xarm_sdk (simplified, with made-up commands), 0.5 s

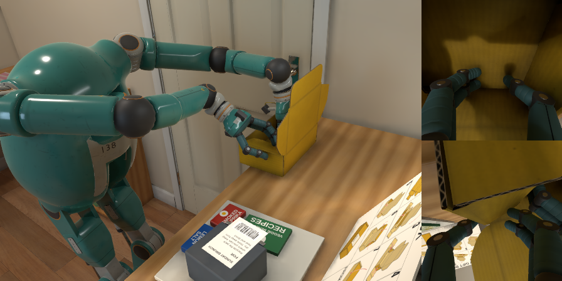R 555 153 953, 82 -2 -57, 18 96 22, 45, tips 0 -30 146, 12 33 147, -12 29 147. L 593 283 903, 23 -4 -97, 19 98 1, 36, tips 0 28 146, 12 -25 146, -12 -26 146. Base. Camera 845 -668 1503, -43 75 -51, 89 45 -9
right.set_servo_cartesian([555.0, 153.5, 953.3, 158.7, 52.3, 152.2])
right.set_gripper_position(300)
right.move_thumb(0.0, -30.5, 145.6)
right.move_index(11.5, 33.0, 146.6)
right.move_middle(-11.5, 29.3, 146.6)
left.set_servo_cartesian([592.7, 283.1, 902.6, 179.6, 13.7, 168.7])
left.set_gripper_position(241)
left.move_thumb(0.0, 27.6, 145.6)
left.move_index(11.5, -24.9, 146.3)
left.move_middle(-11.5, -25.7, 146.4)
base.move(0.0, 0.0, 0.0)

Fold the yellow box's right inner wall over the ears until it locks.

right.set_servo_cartesian([558.9, 150.2, 933.8, 176.1, 55.5, 166.0])
right.set_gripper_position(216)
right.move_thumb(0.0, -23.3, 143.5)
right.move_index(11.5, 27.7, 145.6)
right.move_middle(-11.5, 24.0, 145.5)
left.set_servo_cartesian([592.4, 281.5, 887.0, 178.8, 13.4, 168.5])
left.set_gripper_position(327)
left.move_thumb(0.0, 26.9, 145.3)
left.move_index(11.5, -51.1, 149.7)
left.move_middle(-11.5, -26.0, 146.5)
base.move(0.1, 0.0, 0.0)
